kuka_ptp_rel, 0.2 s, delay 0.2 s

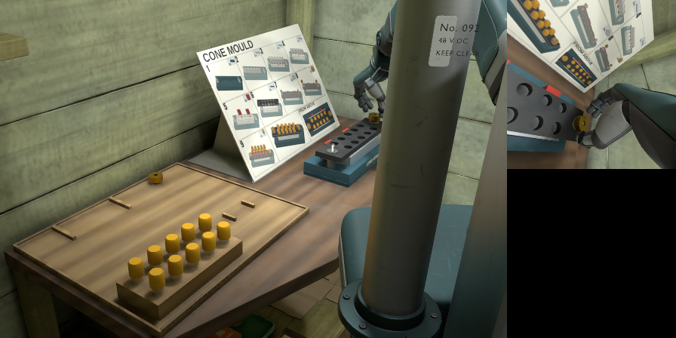R joints -7 53 73 12 -35, 787 77 100, 20 -33 -92, 83 56 -2, 40, tips 15 19 124, 21 74 125, 4 75 126. Torso joints 624. Base. Camera -421 262 515, 89 8 -44, 10 -100 1

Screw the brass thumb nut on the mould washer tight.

PTP_REL {A1 0.04, A2 0.34, A3 -0.07, A4 -0.28, A5 -0.03}
GRIP(40.2)
